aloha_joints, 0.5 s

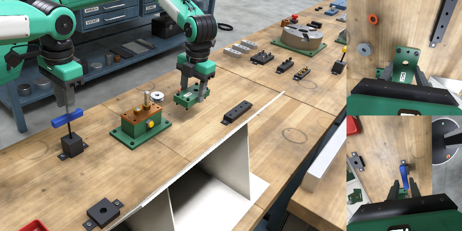R joints 118 24 -104 108 -66 81 3, 495 -35 155, 0 -1 -100, -97 23 0, 28. L joints 111 38 -116 78 109 -81 -68, 696 285 93, 0 0 -100, 97 -24 0, 56. Torso joints 533. Camera 985 -468 580, -34 74 -58, 88 46 7
[1.936, 0.661, -2.017, 1.364, 1.897, -1.419, -1.193, 0.51, 2.062, 0.410, -1.810, 1.883, -1.158, 1.416, 0.048, 0.26, 0.533]

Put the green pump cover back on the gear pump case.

[2.074, 0.678, -1.969, 1.613, 1.953, -1.487, -0.965, 0.42, 2.061, 0.411, -1.811, 1.883, -1.159, 1.414, 0.047, 0.26, 0.534]
